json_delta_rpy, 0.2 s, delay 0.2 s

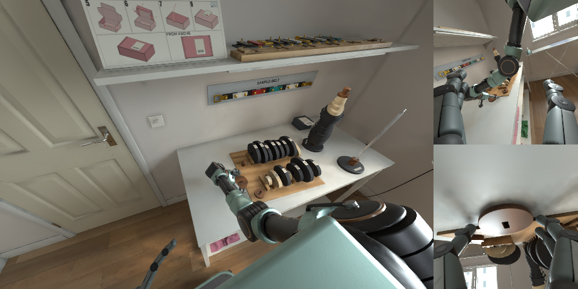R 500 -378 21, -13 -69 -71, 96 -26 8, 103, tips 0 -61 145, 12 59 147, -12 59 147. L 196 18 308, 15 -99 5, -90 -16 -40, 126, tips 0 75 145, 12 -74 147, -12 -74 147. Base. Head -26 43. Camera 127 -36 784, 66 -32 -68, -44 -90 0

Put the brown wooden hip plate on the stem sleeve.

{"right": {"position": {"x": 0.5, "y": 0.1, "z": -0.5}, "rotation": {"roll": -0.1, "pitch": -0.2, "yaw": 0.3}, "grip": 0.72, "thumb": {"thumb_x": 0.0, "thumb_y": 10.6, "thumb_z": 0.2}, "index": {"index_x": 0.0, "index_y": -8.4, "index_z": 0.1}, "middle": {"middle_x": 0.0, "middle_y": -8.4, "middle_z": 0.1}}}
